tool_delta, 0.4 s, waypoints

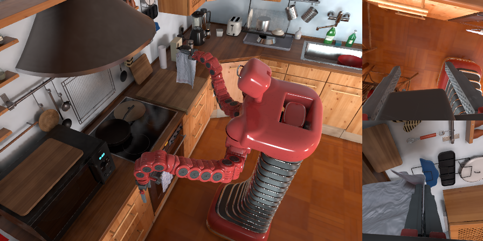R -16 910 1726, -72 10 69, 13 -95 28, 2. L -221 1186 668, -1 100 0, 16 0 99, 80. Camera 2206, -2 69 72, 100 3 0

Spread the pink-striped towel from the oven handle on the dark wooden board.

R500500500500500500498 L500500500
